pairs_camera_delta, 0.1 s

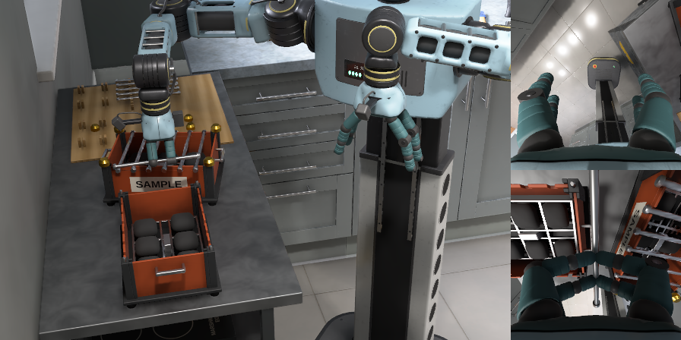R -197 -10 1610, 3 85 53, -18 -52 83, 0, tips 19 -7 107, 19 7 107, -19 7 107, -19 -7 107. L 215 -34 1330, 4 86 51, -87 -22 44, 112, tips 19 66 131, 19 -66 131, -19 -66 131, -19 66 131. Base. Camera 960, -4 -86 -51

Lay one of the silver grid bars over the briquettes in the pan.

R: position x=+13 y=+44 z=-57 rotation rx=-2.0 ry=+0.1 rz=+0.0 thumb thumb_x=+0 thumb_y=+8 thumb_z=-6 index index_x=+0 index_y=-13 index_z=-12 middle middle_x=+0 middle_y=-13 middle_z=-11 ring ring_x=+0 ring_y=+13 ring_z=-11 | L: position x=+0 y=+0 z=+0 rotation rx=+0.1 ry=+0.0 rz=+0.1 | base forward=+0 left=+0 turn_left=+0.0
